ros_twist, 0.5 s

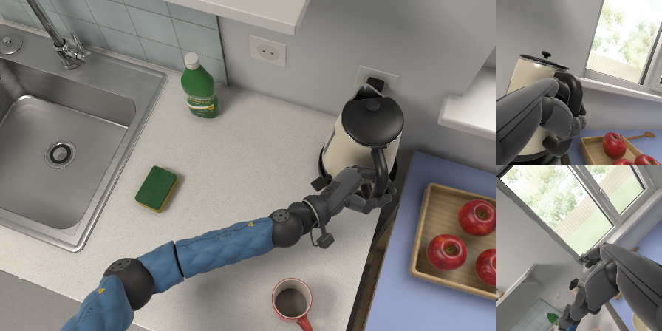R 439 -36 565, -10 98 -16, 99 10 -1, 96, tips 17 -13 122, 29 106 123, 6 107 125, -18 107 121. L 688 408 162, 79 -42 -45, -59 -70 -39, 0, tips 18 -41 120, 24 -57 122, 6 -53 121, -13 -57 121. Camera 348 193 1114, 12 38 -92, 91 -41 -5

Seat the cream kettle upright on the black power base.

right_twist: {linear: {x: -0.001, y: 0.000, z: 0.000}, angular: {x: 0.00, y: 0.00, z: 0.00}}
right_gripper: {position: 0.096}
right_thumb: {thumb_x: 0.000, thumb_y: 0.000, thumb_z: 0.000}
right_index: {index_x: 0.000, index_y: 0.000, index_z: 0.000}
right_middle: {middle_x: 0.000, middle_y: 0.000, middle_z: 0.000}
right_ring: {ring_x: 0.000, ring_y: 0.000, ring_z: 0.000}
left_twist: {linear: {x: 0.016, y: -0.002, z: -0.021}, angular: {x: 0.00, y: -0.02, z: -0.05}}
left_gripper: {position: 0.000}
left_thumb: {thumb_x: 0.000, thumb_y: 0.000, thumb_z: 0.000}
left_index: {index_x: 0.000, index_y: 0.000, index_z: 0.000}
left_middle: {middle_x: 0.000, middle_y: 0.000, middle_z: 0.000}
left_ring: {ring_x: 0.000, ring_y: 0.000, ring_z: 0.000}
